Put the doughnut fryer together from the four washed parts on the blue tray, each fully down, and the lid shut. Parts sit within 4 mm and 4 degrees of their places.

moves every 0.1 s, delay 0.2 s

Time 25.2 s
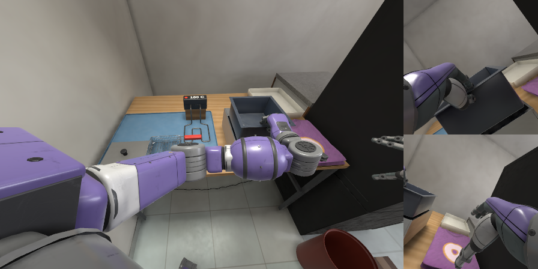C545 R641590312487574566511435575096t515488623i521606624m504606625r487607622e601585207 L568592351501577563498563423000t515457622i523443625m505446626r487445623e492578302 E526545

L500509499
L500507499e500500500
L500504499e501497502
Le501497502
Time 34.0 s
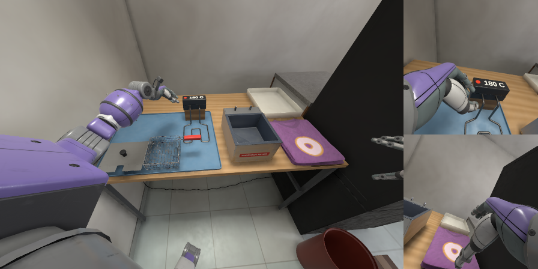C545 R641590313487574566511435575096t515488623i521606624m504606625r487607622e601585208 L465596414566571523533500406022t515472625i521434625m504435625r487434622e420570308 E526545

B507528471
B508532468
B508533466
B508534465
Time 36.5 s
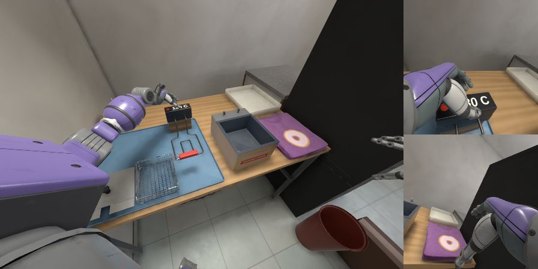C545 R641590312487574566511435575096t515488623i521606624m504606625r487607622e601585207 L467606414567571523533500405061t515491625i521415626m504415625r487417622e424573307 E526545

L503518501
L501512500
L501507500
hold
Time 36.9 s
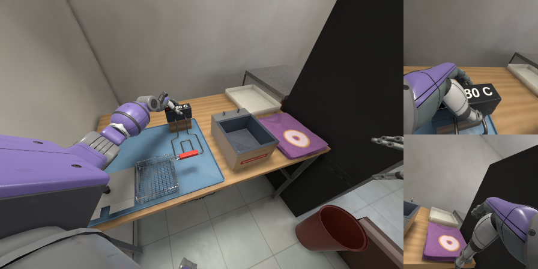C545 R641590312487574566511435575096t515488623i521606624m504606625r487607622e601585207 L468614415567571523533500406066t515494625i521413625m504413625r487412622e427576307 E526545

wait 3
L499500500
hold
L499500500
hold
hold
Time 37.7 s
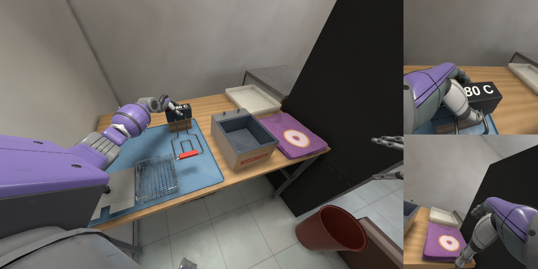C545 R641590312487574566511435575096t515488623i521606624m504606625r487607622e601585207 L468614415567571523533500406066t515494625i521413625m504413625r487412622e427576307 E526545

hold
Lt500496500i500505500m500506500r500505500
Lt500490500i500511500m500511500r500511500
Lt500490500i500512500m500512500r500512500
Lt500490500i500512500m500512500r500512500
Lt500495500i500498500m500499500r500499500
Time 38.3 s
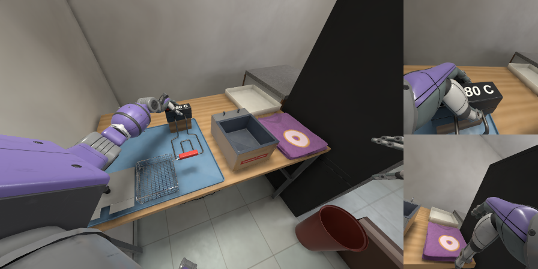C545 R641590312487574566511435575096t515488623i521606624m504606625r487607622e601585207 L468614415567571523533500406050t515486625i521421626m504421626r487421622e427576307 E526545

Lt501485498i500507499m500503499r500502499
Lt503467492i499515496m500507497r501505499
Lt504457485i499525493m500514496r501507499
L499498500
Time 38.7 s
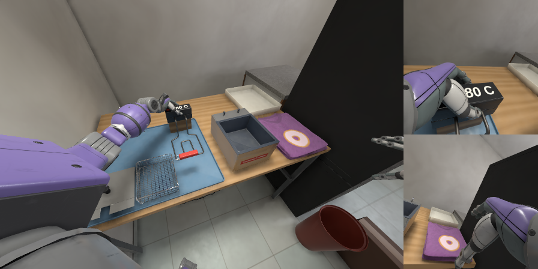C545 R641590312487574566511435575096t515488623i521606624m504606625r487607622e601585207 L468614415567571523533500406047t515485625i521423625m504422626r487423622e427576307 E526545

L499496500t504456484i499527493m501516496r500507499
L500491500
L503484500
L505477500
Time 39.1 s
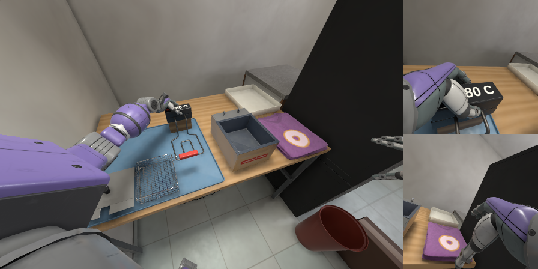C545 R641590312487574566511435575096t515488623i521606624m504606625r487607622e601585207 L468613414566571523533500406046t515484625i520424625m504423625r487423622e427576307 E526545

L508470499
L511463498
L514458498
L518454498
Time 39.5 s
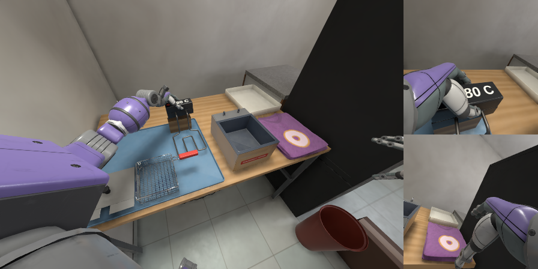C545 R641589312487574566511435575096t515488623i521606624m504606625r487607622e601584207 L471601414566571523533500406046t515484625i520424625m504424625r487423622e425573308 E526545

L522452498
L525453497499501501500
L529454497e511484515
L532459496e515486514
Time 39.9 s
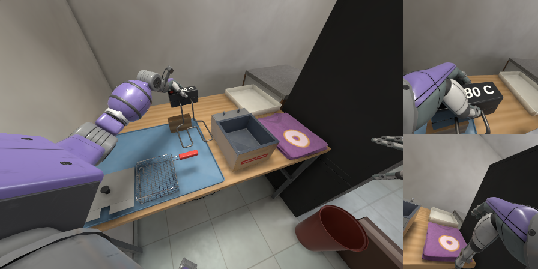C545 R641590312487574566511435575096t515488623i521606624m504606625r487607622e601585207 L481581413566571523533500405046t515484625i520424625m504424625r487424622e428568312 E526545

L535464496e521488514
L540469496e526490513
L545478495e529492512
L548485495500501501500
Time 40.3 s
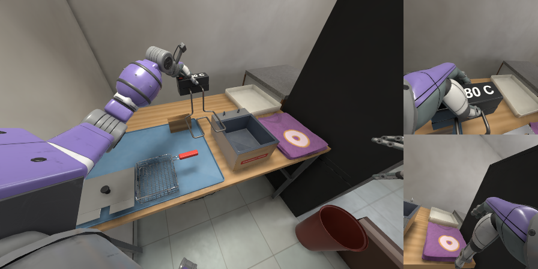C545 R641589312487574566511435575096t515488623i521606624m504606625r487607622e601584207 L496566412566572522532500405046t515484625i520424625m504424625r487424622e436563318 E526545

L550492495
L550501494
L550507494
L548510495499500500500
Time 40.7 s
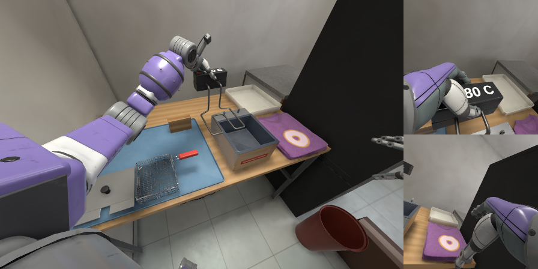C545 R641590312487574566511435575096t515488623i521606624m504606625r487607622e601585207 L518563410565572522532500405046t515484625i520424625m504424625r487424622e451561322 E526545

L543513495499500501500
L537513496
L529513496
L521510497
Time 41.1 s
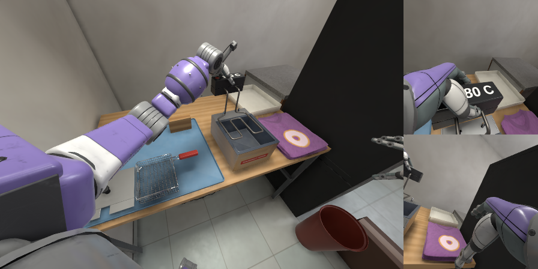C545 R641590312487574566511435575096t515488623i521606624m504606625r487607622e601585207 L537569408565573521532500405046t515484625i520424625m504424625r487424622e465561322 E526545

L513506498
L508502499t503456484i500526493
L503500499
hold
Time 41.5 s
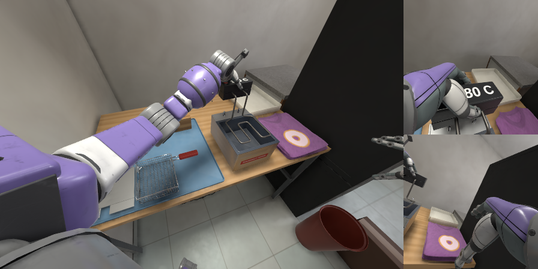C545 R641590312487574566511435575096t515488623i521606624m504606625r487607622e601584207 L544572407565573521532500405046t515484625i520424625m504424625r487424622e471561321 E526545

hold
hold
L499500500
L499502500500500501500
L499506501e498499500
